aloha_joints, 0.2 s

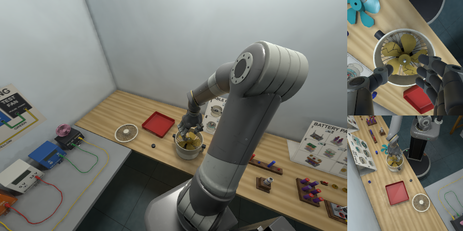R joints 68 22 42 126 -33 47 -106, 424 -204 202, 0 2 -100, 15 99 2, 53, tips 0 -39 176, 30 37 178, 0 37 178, -30 37 178. Torso joints 831. Base. Head -27 46. Camera 12 120 891, 62 -31 -72, -45 -89 0
[1.179, 0.376, 0.734, 2.191, -0.568, 0.823, -1.842, 0.35, 0.000, -0.039, 0.176, 0.030, 0.037, 0.178, 0.000, 0.037, 0.178, -0.030, 0.037, 0.178, 0.831, 0.000, 0.000, 0.000, -0.468, 0.801]

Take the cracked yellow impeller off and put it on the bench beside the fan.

[1.149, 0.413, 0.704, 2.196, -0.595, 0.783, -1.799, 0.35, 0.000, -0.039, 0.176, 0.030, 0.037, 0.178, 0.000, 0.037, 0.178, -0.030, 0.037, 0.178, 0.830, 0.000, 0.000, -0.001, -0.467, 0.801]
